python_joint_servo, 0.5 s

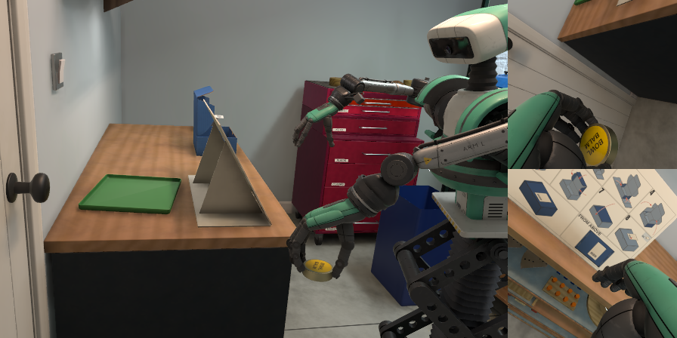R joints 72 94 -57 135 79 -60 24, 420 -282 995, 2 -6 -100, 94 35 0, 96, tips 15 -12 123, 21 105 125, 4 106 126, -13 107 122, -28 103 103. L joints 33 120 -46 126 93 -25 1, 401 423 933, 4 15 -99, -95 31 1, 46, tips 15 -17 124, 21 -79 125, 4 -78 125, -12 -71 121, -28 -74 109. Torso joints 238. Base. Camera 449 1119 1303, 11 -95 -28, -99 -14 8
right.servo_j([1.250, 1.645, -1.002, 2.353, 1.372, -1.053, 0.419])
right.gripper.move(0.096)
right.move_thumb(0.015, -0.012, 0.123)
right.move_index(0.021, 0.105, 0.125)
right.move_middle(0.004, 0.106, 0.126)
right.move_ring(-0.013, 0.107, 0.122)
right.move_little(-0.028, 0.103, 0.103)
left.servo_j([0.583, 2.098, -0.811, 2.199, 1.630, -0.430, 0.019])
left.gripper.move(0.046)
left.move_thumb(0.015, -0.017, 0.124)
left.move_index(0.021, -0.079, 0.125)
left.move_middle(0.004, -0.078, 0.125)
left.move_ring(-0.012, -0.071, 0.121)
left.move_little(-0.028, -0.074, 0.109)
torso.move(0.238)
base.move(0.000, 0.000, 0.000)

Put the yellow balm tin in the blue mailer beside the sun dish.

right.servo_j([1.250, 1.642, -1.001, 2.354, 1.368, -1.057, 0.423])
right.gripper.move(0.095)
right.move_thumb(0.015, -0.012, 0.124)
right.move_index(0.021, 0.106, 0.124)
right.move_ring(-0.013, 0.106, 0.122)
right.move_little(-0.028, 0.105, 0.101)
left.servo_j([0.583, 2.096, -0.813, 2.196, 1.635, -0.431, 0.012])
left.gripper.move(0.031)
left.move_thumb(0.018, -0.051, 0.114)
left.move_index(0.020, -0.057, 0.121)
left.move_middle(0.004, -0.065, 0.122)
left.move_little(-0.027, -0.073, 0.109)
base.move(0.021, -0.094, 0.219)
